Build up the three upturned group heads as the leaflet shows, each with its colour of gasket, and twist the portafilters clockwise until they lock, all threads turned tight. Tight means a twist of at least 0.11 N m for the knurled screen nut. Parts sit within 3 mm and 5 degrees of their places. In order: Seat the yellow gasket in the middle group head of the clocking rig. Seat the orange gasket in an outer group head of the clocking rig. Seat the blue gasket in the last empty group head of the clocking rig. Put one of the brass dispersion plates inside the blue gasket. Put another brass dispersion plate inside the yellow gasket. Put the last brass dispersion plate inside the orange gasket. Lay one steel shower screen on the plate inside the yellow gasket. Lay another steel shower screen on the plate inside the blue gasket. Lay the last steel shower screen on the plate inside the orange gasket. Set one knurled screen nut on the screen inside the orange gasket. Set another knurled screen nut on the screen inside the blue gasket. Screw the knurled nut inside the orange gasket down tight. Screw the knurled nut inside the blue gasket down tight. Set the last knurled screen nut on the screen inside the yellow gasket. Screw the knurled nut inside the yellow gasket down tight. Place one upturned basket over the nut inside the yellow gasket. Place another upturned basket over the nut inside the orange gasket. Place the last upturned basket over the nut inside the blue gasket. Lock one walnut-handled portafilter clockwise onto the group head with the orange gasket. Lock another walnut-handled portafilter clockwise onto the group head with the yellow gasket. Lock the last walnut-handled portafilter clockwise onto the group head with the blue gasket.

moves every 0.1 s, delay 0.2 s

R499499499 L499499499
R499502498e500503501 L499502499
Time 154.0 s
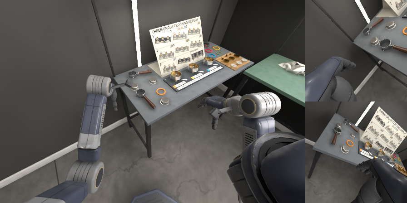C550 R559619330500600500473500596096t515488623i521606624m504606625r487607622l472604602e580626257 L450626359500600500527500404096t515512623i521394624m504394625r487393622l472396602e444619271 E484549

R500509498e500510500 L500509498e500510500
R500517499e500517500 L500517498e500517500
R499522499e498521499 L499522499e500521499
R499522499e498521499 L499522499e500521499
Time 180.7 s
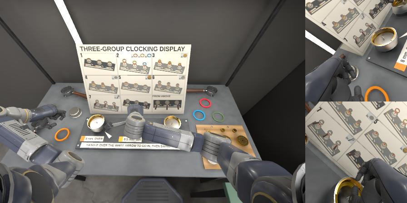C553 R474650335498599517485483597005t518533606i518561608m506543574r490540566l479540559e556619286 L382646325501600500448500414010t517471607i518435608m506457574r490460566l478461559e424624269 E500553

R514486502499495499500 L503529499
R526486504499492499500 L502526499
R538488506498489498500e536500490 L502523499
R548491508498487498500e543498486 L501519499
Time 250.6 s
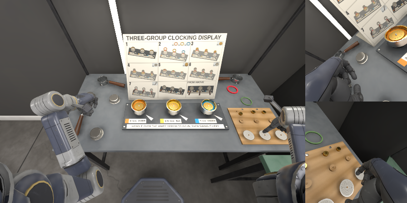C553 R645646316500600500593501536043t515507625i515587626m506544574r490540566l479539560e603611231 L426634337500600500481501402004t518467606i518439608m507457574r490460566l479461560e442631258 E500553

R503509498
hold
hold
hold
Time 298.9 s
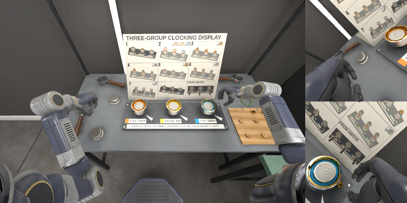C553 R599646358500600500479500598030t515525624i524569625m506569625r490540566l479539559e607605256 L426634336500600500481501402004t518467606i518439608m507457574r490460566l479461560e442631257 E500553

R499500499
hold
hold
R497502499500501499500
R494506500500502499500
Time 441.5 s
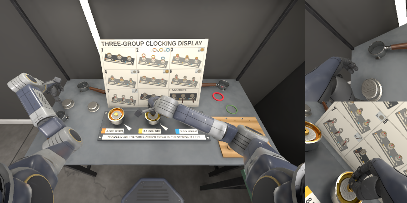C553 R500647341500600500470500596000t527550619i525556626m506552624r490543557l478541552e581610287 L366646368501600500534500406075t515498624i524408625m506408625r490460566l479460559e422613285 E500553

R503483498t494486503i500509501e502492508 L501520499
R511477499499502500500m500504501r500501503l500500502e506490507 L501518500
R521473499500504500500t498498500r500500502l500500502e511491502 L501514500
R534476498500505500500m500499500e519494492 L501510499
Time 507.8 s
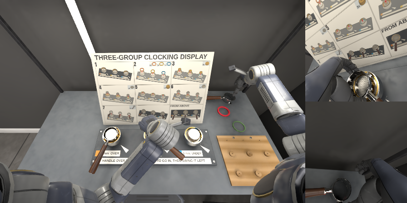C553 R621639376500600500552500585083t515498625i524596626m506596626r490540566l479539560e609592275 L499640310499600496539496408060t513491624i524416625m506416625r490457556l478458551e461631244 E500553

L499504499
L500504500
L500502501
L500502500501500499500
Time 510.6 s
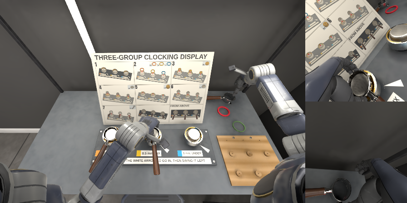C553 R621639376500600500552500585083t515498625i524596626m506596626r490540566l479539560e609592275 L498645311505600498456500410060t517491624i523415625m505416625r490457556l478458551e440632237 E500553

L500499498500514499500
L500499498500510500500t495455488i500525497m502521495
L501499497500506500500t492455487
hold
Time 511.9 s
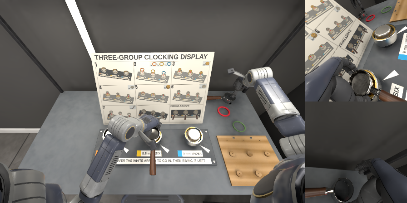C553 R621646377500600500551500586083t515498625i524596626m506596626r490540566l479539560e607595275 L498645311504600497436500424064t523493624i522412625m504415625r490457556l478458551e443633237 E500553

R499518499 L499490499t495509500i501491500m502487500r500503504l500501503
R499514499e497502502 L498484500t494505500i502496500m502493500r500502506l501502506
R499511499 L491478502500497500500i501504500m501500500
R499507499t500503500i499497500m500497500 L482475504500495501500t497498500m501503500l500500503
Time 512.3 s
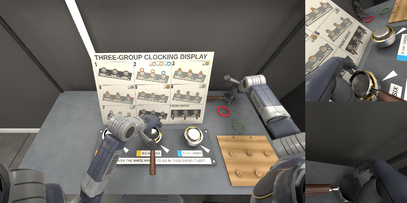C553 R621655377500600500549500587083t515498625i524596626m506596626r490540566l479539560e605598275 L499641311504600497435500424086t519503624i522401626m505403625r490460559l478460554e445633239 E500553

R498503499t500504500m500496500 L469479509500493501500m500502500r500500502l500500502
Ri500497500 L458486513500491501500r500500502l500500502
Rt500503500i500497500m500496500 L452492514500491501500r500500502e511499506
Rt500503500i500497500m500496500 L450495515501491501500r500500502e512499508
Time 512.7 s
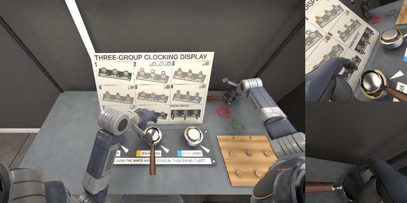C553 R621658377500600500549500587077t515501625i523593626m506593626r490540566l479539560e604598276 L488632314504600497442500419081t516501624i523406626m506405625r490460563l478460558e451633242 E500553

Rt500503500i500497500m500496500 L451497515501490501500
Rt500503500i500497500m500495500 L451498515500490501500
Rt500503500i500497500m500495500 L451499515500491501500
Rt500503500i500497500m500495500 L450500515500490502500
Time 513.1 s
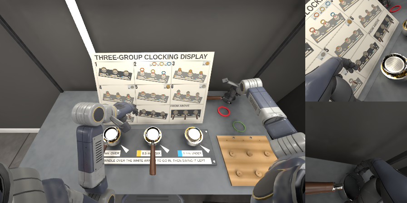C553 R621658377500600500549500587070t515504625i524590626m506589626r490540566l479539560e605598276 L467630321503600499454500411080t515501624i523406626m506405625r490460566l478461559e456632247 E500553

Rt500503500i500497500m500495500 L450501515501490502500
Rt500499500i500497500m500500499 L451501515501491501500
Ri500497500 L454502514501491501500
Ri500496500 L458503512501492501500e504492526
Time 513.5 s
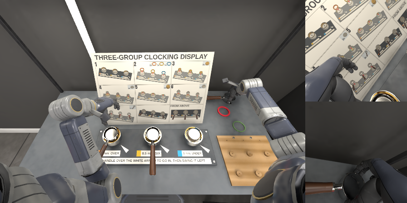C553 R621658377500600500549500587065t515506625i524586626m506585626r490540566l479539560e605598275 L445630328502600499468500405080t515501624i523406626m506405625r490460566l478461559e460630258 E500553

Rt500499500i500501500 L465504510501493501500
Rt501516499i500494499m500492499r500500499l500500499 L473504508501494501500
Rt502533496i499486499m500484498r500500497l500500497 L481505504500496501500
Rt503545490i498478497m500478495l501500497 L488505502500497501500
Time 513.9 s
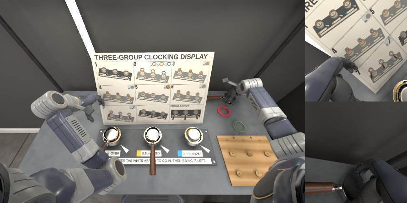C553 R621658377500600500549500587066t515504625i524585626m506586625r490540566l479539560e605598275 L429632334501600500479500402080t515501624i523406626m506405625r490460566l478461559e460627266 E500553

Rr500500497 L494504501
Rt503545488i498476496m499476494r500500497l501501497
hold
Rr500500497
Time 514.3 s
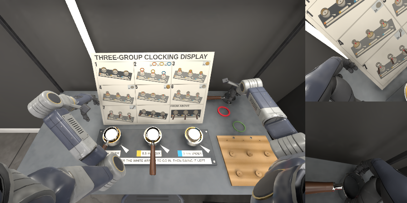C553 R621658377500600500549500587060t515508625i524583625m506584625r490540563l479539557e605598275 L424634335500600500482500402080t515501624i523406626m506405625r490460566l478461559e460627267 E500553

Rr500500497l500500498
hold
hold
Rr500501498l500501498
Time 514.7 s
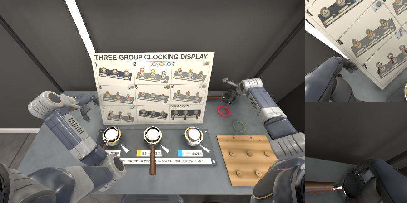C553 R621658377500600500549500587060t516508625i524583625m506584625r490540559l479540553e605598275 L424634335500600500482500402080t515501624i523406626m506405625r490460566l478461559e460627267 E500553

hold
R500498499
Rr499501499l500501499
R499498499
hold
R499498499r500502499
R499497499
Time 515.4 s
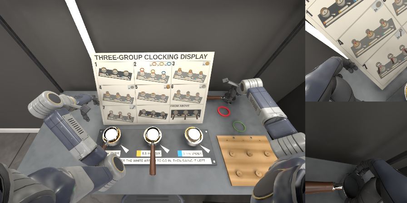C553 R621658377500600500549500587060t516508625i524583625m506584625r490541556l478542551e605598275 L424634335500600500482500402080t515501624i523406626m506405625r490460566l478461559e460627267 E500553

R499495499
R499491499
R499487499
R499480499
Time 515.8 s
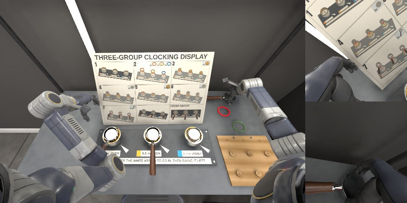C553 R621657377500600500549500587060t516508625i524583625m506584625r490543556l478542551e605598275 L424634335500600500482500402080t515501624i523406626m506405625r490460566l478461559e460627267 E500553

R499471499
R499468499 Li501500499
R499471499e507488501
R498476499e506488502
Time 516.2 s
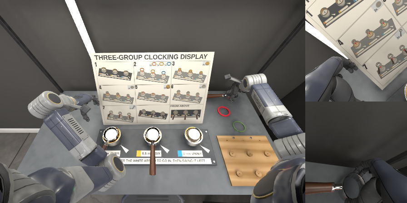C553 R621648377500600500549500587060t516508625i524583625m506584625r490543556l478542551e607595275 L424634335500600500482500402080t515501624i523406626m506405625r490460566l478461559e460627267 E500553

R499482499 Li500499500
R498489499
R499494499
hold
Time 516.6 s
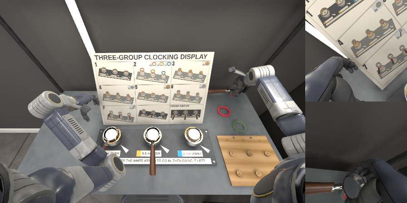C553 R621640377500600500549500587060t516508625i524583625m506584625r490543556l478542551e609592275 L424634335500600500482500402081t515501624i524406625m506405625r490460566l478461559e460627267 E500553

Rt502545488
hold
hold
hold
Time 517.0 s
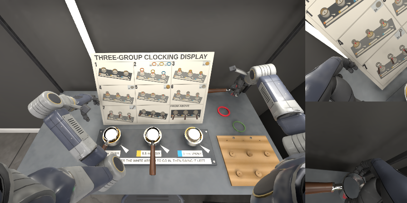C553 R621639377500600500549500587060t515508625i524583625m506584625r490543556l478542551e609592275 L424634335500600500482500402081t515501624i524405625m506405625r490460566l478461559e460627267 E500553

R498498498
hold
hold
hold
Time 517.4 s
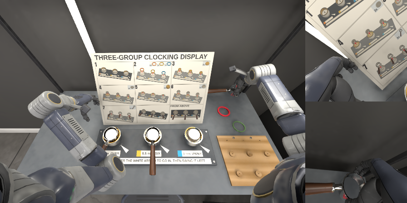C553 R621639377500600500549500587060t515508625i524583625m506584625r490543556l478542551e609592275 L424634335500600500482500402081t515501624i524405625m506405625r490460566l478461559e460627267 E500553

R498490498500496500500
R497482497500491500500
R495473495500485500500
R491467491500481499500
R483463484500476499500e512489487
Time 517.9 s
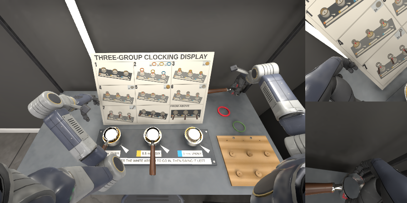C553 R620635376500600500541500591060t515508625i524583625m505584625r490543556l478542551e611590273 L424634335500600500482500402081t515501624i524406625m506405625r490460566l478461559e460627267 E500553

R475464476500472500500e512491484
R469471471499471500500e509496482
R465479467499470500500e506500482
R462487465499470500500e504504483
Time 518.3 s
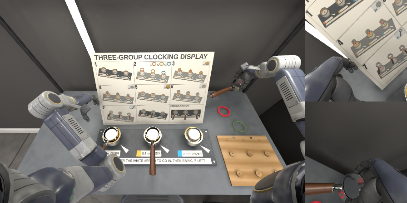C553 R612620369502600501504499600060t515508625i524583625m505584625r490543556l478542551e616587266 L424634335500600500482500402081t515501624i524406625m506405625r490460566l478461559e460627267 E500553

R461492464498470500500e502505485
R461496463498470499500e501505488
R460498463498470500500e500506490
R460499463498470500500e499506493
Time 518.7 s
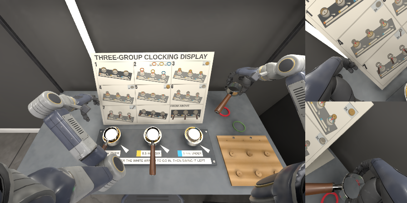C553 R596616354504600501459501591060t515508625i524583625m505584625r490543556l478542551e617589258 L424634335500600500482500402081t515501624i524406625m506405625r490460566l478461559e460627267 E500553

R461499463497470500500e499504496
R461499463497470500500e499502499
R460500463497470500500e498502502
R460502463497470500500e498502505
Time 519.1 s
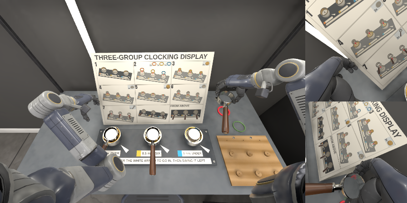C553 R580615339505600501423503564060t515508625i524583625m505584625r490543556l478542551e617591255 L424634335500600500482500402081t515501624i524406625m506405625r490460566l478461559e460627267 E500553

R460504464497470499500
R461508464497470499500
R463512465497471500500
R468519469496473500500
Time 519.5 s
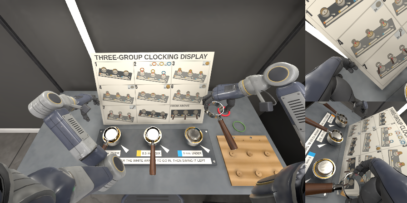C553 R563617323507600501403506522060t515508625i524583625m505584625r490543556l478542551e616593257 L424634335500600500482500402081t515501624i524406625m506405625r490460566l478461559e460627267 E500553

R473524475497474499500e493506512
R482525483498478499500e494504511
R490523490498483500500e494504509
R495518494498488500500
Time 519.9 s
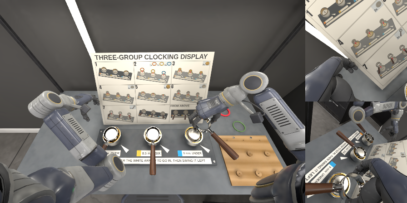C553 R550626311507600500402507481060t515508625i524583625m505584625r490543556l478542551e613597261 L424634335500600500482500402081t515501624i524406625m506405625r490460566l478461559e460627267 E500553

R497512497499492499500
R499505498
hold
hold
